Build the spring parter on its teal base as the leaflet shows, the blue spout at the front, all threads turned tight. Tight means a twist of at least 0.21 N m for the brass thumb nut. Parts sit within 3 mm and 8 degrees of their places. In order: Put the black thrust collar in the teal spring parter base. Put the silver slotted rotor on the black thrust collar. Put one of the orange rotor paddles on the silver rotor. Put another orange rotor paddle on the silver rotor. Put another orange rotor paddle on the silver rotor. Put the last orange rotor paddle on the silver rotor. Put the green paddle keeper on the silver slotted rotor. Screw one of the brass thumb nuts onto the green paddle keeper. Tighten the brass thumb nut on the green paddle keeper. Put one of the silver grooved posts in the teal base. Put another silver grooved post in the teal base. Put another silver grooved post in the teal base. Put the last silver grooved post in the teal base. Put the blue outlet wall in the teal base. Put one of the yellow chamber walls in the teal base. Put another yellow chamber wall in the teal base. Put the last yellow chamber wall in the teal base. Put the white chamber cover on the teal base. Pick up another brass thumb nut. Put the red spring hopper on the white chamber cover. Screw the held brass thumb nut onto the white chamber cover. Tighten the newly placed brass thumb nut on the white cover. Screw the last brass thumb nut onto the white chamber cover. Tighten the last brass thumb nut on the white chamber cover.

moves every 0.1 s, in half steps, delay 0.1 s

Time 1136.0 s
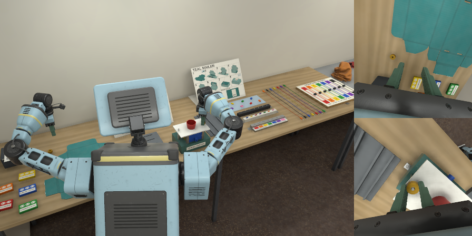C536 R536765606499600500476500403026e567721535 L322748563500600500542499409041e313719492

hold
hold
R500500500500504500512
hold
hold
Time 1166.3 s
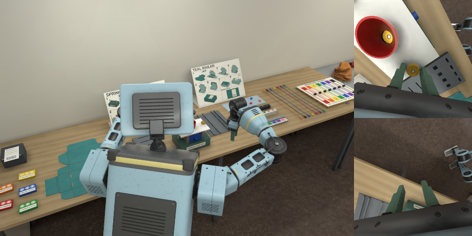C536 R575756558500600500454500411038e607718490 L499765588499600499473499404032e431713552

L500500500500486500500
L500500500500544500500
L500502500499588498500e500506503
L500502500497606500500
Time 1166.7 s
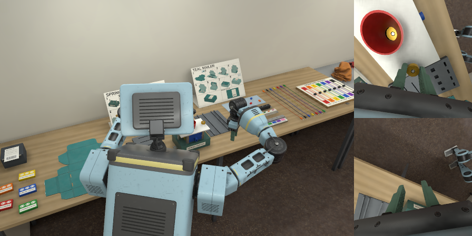C536 R575756558500600500454500411038e607718490 L499765588500600500450499413026e431714552

L500502500497610500500
L500502500497610500500e500502500
L500500500497610500500
L500500500498610501500
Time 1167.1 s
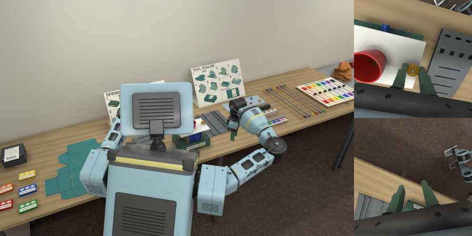C536 R575756558500600500454500411038e607718490 L499765588500600499402500479026e431715553

L500500500498610501500
L500500500497610500500e500506500
L500500500497610500500
L500502500497610500500e499500498
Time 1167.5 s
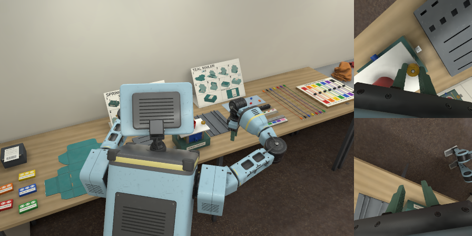C536 R575756558500600500454500411038e607718490 L499765588499600499419500558026e431717553

L500502500499610498500
L500500500499612498500
L500500500497610500500
L502500499497610500500e504506502
